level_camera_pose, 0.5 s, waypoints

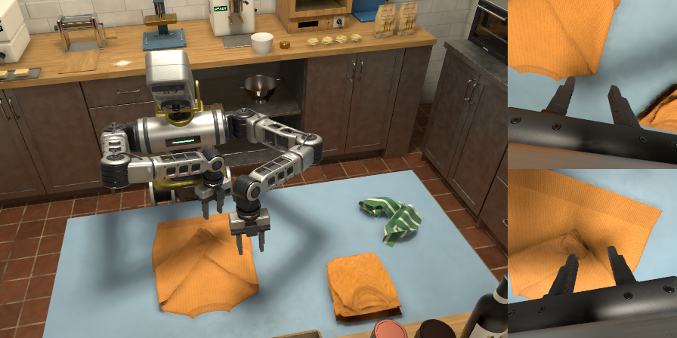R -163 1015 1059, -8 99 -8, 76 11 64, 45. L -32 970 858, 2 99 -15, 98 1 18, 51. Base. Camera 1932, -2 62 79, 100 2 0
R459754515492599492576511564045 L492743464502599485598501518051 B500500500

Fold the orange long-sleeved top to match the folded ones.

R474752529500600500590500544045
